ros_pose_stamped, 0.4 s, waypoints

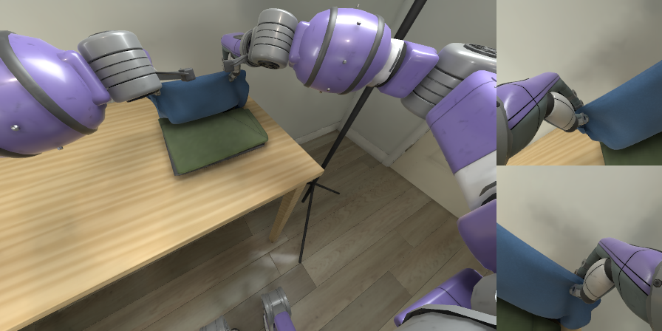R 679 -167 165, 50 4 -87, 86 9 50, 3, tips 16 30 124, 22 48 125, 7 48 126, -12 47 122. L 659 39 165, 50 5 -86, -86 -8 -50, 0, tips 19 -40 123, 22 -57 127, 5 -53 126, -13 -49 122. Base. Head -22 52. Camera 188 -28 377, 57 -23 -79, -37 -93 0
right_pose: {position: {x: 0.6791, y: -0.1667, z: 0.1650}, orientation: {x: 0.649, y: 0.716, z: 0.190, w: 0.176}}
right_gripper: {position: 0.0028}
right_thumb: {thumb_x: 0.0157, thumb_y: 0.0303, thumb_z: 0.1239}
right_index: {index_x: 0.0217, index_y: 0.0482, index_z: 0.1250}
right_middle: {middle_x: 0.0068, middle_y: 0.0480, middle_z: 0.1257}
right_ring: {ring_x: -0.0125, ring_y: 0.0471, ring_z: 0.1223}
left_pose: {position: {x: 0.6588, y: 0.0393, z: 0.1653}, orientation: {x: -0.715, y: 0.649, z: -0.174, w: 0.193}}
left_gripper: {position: 0.0001}
left_thumb: {thumb_x: 0.0193, thumb_y: -0.0399, thumb_z: 0.1235}
left_index: {index_x: 0.0217, index_y: -0.0566, index_z: 0.1265}
left_middle: {middle_x: 0.0051, middle_y: -0.0535, middle_z: 0.1258}
left_ring: {ring_x: -0.0128, ring_y: -0.0487, ring_z: 0.1217}
base: {forward: 0.0000, left: 0.0000, turn_left: 0.000}
head: {pan: -0.384, tilt: 0.907}

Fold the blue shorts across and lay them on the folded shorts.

right_pose: {position: {x: 0.6750, y: -0.1665, z: 0.1632}, orientation: {x: 0.649, y: 0.715, z: 0.192, w: 0.175}}
right_gripper: {position: 0.0000}
right_thumb: {thumb_x: 0.0194, thumb_y: 0.0651, thumb_z: 0.1089}
right_index: {index_x: 0.0177, index_y: 0.0273, index_z: 0.1137}
right_middle: {middle_x: 0.0049, middle_y: 0.0371, middle_z: 0.1198}
right_ring: {ring_x: -0.0123, ring_y: 0.0464, ring_z: 0.1219}
left_pose: {position: {x: 0.6556, y: 0.0388, z: 0.1635}, orientation: {x: -0.715, y: 0.649, z: -0.174, w: 0.193}}
left_gripper: {position: 0.0000}
left_thumb: {thumb_x: 0.0203, thumb_y: -0.0719, thumb_z: 0.1065}
left_index: {index_x: 0.0192, index_y: -0.0331, index_z: 0.1157}
left_middle: {middle_x: 0.0051, middle_y: -0.0424, middle_z: 0.1202}
left_ring: {ring_x: -0.0124, ring_y: -0.0484, ring_z: 0.1216}
base: {forward: 0.0002, left: 0.0003, turn_left: 0.000}
